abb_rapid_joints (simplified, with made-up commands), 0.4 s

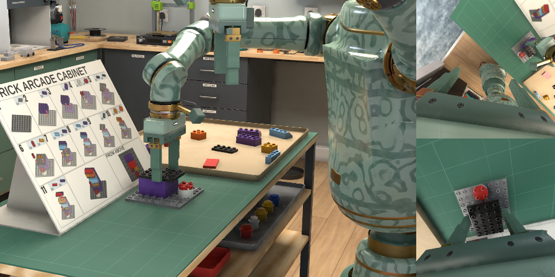R joints 102 8 -105 76 -110 91 -109, 532 -12 57, 0 1 -100, 53 85 1, 70. L joints 142 44 -110 104 160 -116 94, 446 217 307, 0 0 -100, 0 -100 0, 110. Torso joints 290. Base. Camera 664 1408 499, -15 -96 -25, -99 15 1
T_ROB_R: MoveAbsJ [102.5,8.3,-105.0,75.5,-110.0,90.9,-109.2], v10, fine, tool0;
T_ROB_R: g_MoveTo 69.7;
T_ROB_L: MoveAbsJ [142.4,43.8,-109.9,103.5,160.3,-115.7,93.9], v10, fine, tool0;
T_ROB_L: g_MoveTo 110.0;
Set_torso [289.8];
Set_base [0.0,0.0,0.0];

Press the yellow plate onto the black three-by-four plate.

T_ROB_R: MoveAbsJ [104.5,9.7,-104.6,77.5,-109.3,92.3,-108.8], v50, fine, tool0;
Set_base [0.0,-0.1,0.0];
